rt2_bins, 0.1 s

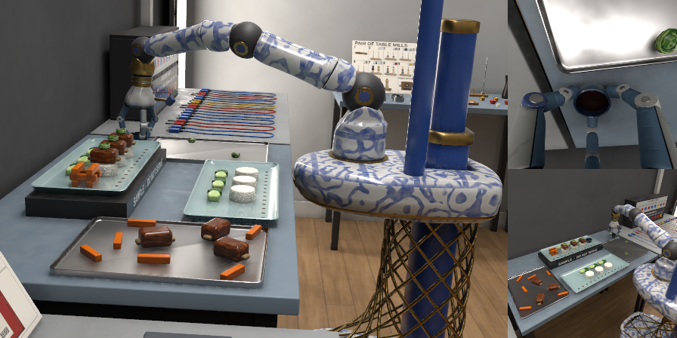R 686 -164 20, 6 -1 -100, 60 80 3, 46, tips 0 -31 146, 27 16 146, -27 16 146. Base. Camera 290 1780 450, 3 -97 -26, -100 -4 5

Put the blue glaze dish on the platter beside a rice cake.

0 128 128 128 128 128 128 201 128 128 128 128 128 128 128 128 128 128 128 128
